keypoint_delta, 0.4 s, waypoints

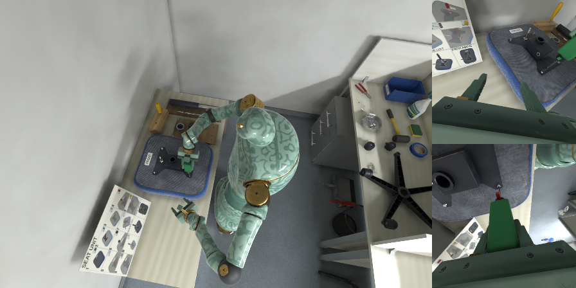R -110 1274 521, -8 90 -42, 99 1 -17, 42. L -150 1331 319, -51 64 57, 75 1 66, 72. Base. Camera 1517, 4 88 47, 100 -4 0

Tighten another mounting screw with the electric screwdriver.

R499508499509500499492500501 L499500500
